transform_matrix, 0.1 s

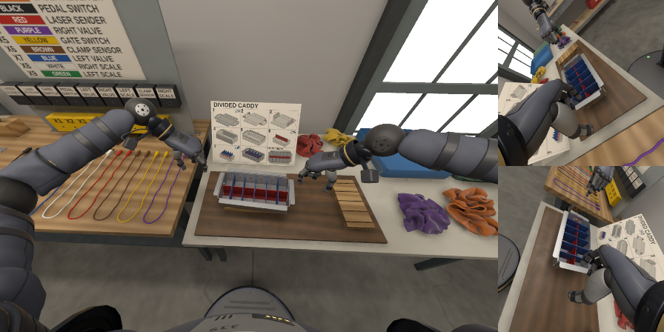R 451 -192 959, -4 -3 -100, 40 92 -4, 40, tips 15 9 124, 15 84 126, 6 43 74, -9 40 65, -21 39 60. L 504 204 966, 0 0 -100, 10 100 0, 40, tips 15 -9 124, 15 -84 125, 7 -44 75, -10 -40 66, -22 -39 60. Base. Camera 129 2 1392, 68 2 -74, 3 -100 0
right matrix: -0.916 0.400 -0.041 0.451 0.401 0.915 -0.029 -0.192 0.026 -0.043 -0.999 0.959; gripper: 0.040; thumb: 0.015 0.009 0.124; index: 0.015 0.084 0.126; middle: 0.006 0.043 0.074; ring: -0.009 0.040 0.065; little: -0.021 0.039 0.060
left matrix: -0.995 0.096 -0.002 0.504 0.096 0.995 0.000 0.204 0.002 0.000 -1.000 0.966; gripper: 0.040; thumb: 0.015 -0.009 0.124; index: 0.015 -0.084 0.125; middle: 0.007 -0.044 0.075; ring: -0.010 -0.040 0.066; little: -0.022 -0.039 0.060
base: 0.000 0.000 0.000

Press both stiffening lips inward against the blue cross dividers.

right matrix: -0.969 0.248 -0.021 0.456 0.248 0.969 -0.015 -0.202 0.016 -0.020 -1.000 0.963; thumb: 0.015 0.008 0.124; index: 0.016 0.084 0.126
left matrix: -0.995 0.096 -0.003 0.504 0.096 0.995 0.000 0.204 0.003 0.000 -1.000 0.966; thumb: 0.015 -0.009 0.125; middle: 0.006 -0.044 0.075; little: -0.021 -0.039 0.059
